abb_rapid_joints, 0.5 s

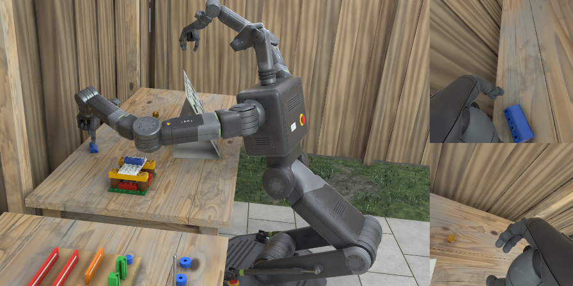R joints 145 43 -94 78 92 -88 35, 602 -261 353, 0 0 -100, 100 0 0, 44, tips 15 17 124, 24 76 125, 6 76 126, -10 40 66, -22 40 59. L joints 93 43 -60 59 91 -72 -34, 696 315 57, 0 0 -100, -72 69 0, 87, tips 15 4 124, 24 -97 127, 6 -99 125, -10 -40 66, -22 -39 60. Torso joints 119. Base. Camera -454 1519 724, 41 -83 -38, -88 -47 6
T_ROB_R: MoveAbsJ [145.3,43.3,-93.6,78.4,92.1,-88.4,35.3], vmax, fine, tool0;
T_ROB_R: g_MoveTo 44.3;
T_ROB_R: Set_thumb [14.6,16.8,123.9];
T_ROB_R: Set_index [23.6,76.2,125.4];
T_ROB_R: Set_middle [5.8,76.0,125.6];
T_ROB_R: Set_ring [-9.7,40.1,66.0];
T_ROB_R: Set_little [-21.6,39.5,59.2];
T_ROB_L: MoveAbsJ [92.9,43.2,-59.8,58.8,90.8,-71.6,-34.0], vmax, fine, tool0;
T_ROB_L: g_MoveTo 87.3;
T_ROB_L: Set_thumb [15.2,4.3,124.1];
T_ROB_L: Set_index [23.6,-97.1,126.9];
T_ROB_L: Set_middle [6.0,-98.8,125.1];
T_ROB_L: Set_ring [-9.7,-40.4,65.8];
T_ROB_L: Set_little [-21.7,-39.1,59.8];
Set_torso [118.6];
Set_base [0.0,0.0,0.0];

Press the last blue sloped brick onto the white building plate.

T_ROB_R: MoveAbsJ [145.3,43.3,-93.6,78.3,92.1,-88.4,35.3], vmax, fine, tool0;
T_ROB_R: g_MoveTo 43.8;
T_ROB_R: Set_thumb [14.7,16.9,123.9];
T_ROB_R: Set_index [23.6,75.8,125.3];
T_ROB_R: Set_middle [5.8,76.0,125.7];
T_ROB_R: Set_ring [-9.8,40.1,66.1];
T_ROB_R: Set_little [-21.3,39.5,58.6];
T_ROB_L: MoveAbsJ [91.8,43.7,-62.1,58.8,92.2,-68.7,-34.9], vmax, fine, tool0;
T_ROB_L: g_MoveTo 77.0;
T_ROB_L: Set_thumb [15.3,-2.7,124.1];
T_ROB_L: Set_index [23.6,-99.1,124.9];
T_ROB_L: Set_middle [6.0,-93.8,125.1];
T_ROB_L: Set_ring [-9.7,-40.6,65.8];
T_ROB_L: Set_little [-21.6,-39.1,59.8];
